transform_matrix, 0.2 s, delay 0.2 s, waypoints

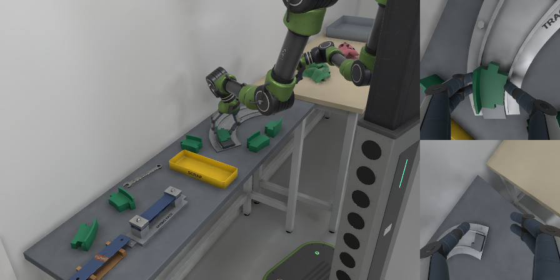R 580 -327 123, 59 13 -80, -35 -85 -40, 70, tips 0 -44 146, 12 43 146, -12 43 146. L 524 133 39, 13 18 -97, -57 -79 -23, 48, tips 0 33 145, 12 -32 147, -12 -33 147. Base. Camera -567 1112 880, 66 -55 -52, -65 -76 -3
right matrix: 0.731 -0.347 0.588 0.580 -0.510 -0.850 0.133 -0.327 0.454 -0.397 -0.798 0.123; gripper: 0.070; thumb: 0.000 -0.044 0.146; index: 0.012 0.043 0.146; middle: -0.012 0.043 0.146
left matrix: 0.809 -0.572 0.133 0.524 -0.587 -0.788 0.184 0.133 -0.001 -0.227 -0.974 0.039; gripper: 0.048; thumb: 0.000 0.033 0.145; index: 0.012 -0.032 0.147; middle: -0.012 -0.033 0.147
base: 0.000 0.000 0.000

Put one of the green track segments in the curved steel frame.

right matrix: 0.730 -0.346 0.589 0.580 -0.510 -0.850 0.132 -0.327 0.455 -0.397 -0.797 0.123; index: 0.012 0.043 0.147; middle: -0.012 0.043 0.147
left matrix: 0.809 -0.572 0.133 0.524 -0.587 -0.787 0.188 0.133 -0.003 -0.231 -0.973 0.043; gripper: 0.055; thumb: 0.000 0.037 0.145; index: 0.012 -0.036 0.147; middle: -0.012 -0.037 0.147
base: -0.001 0.000 0.000
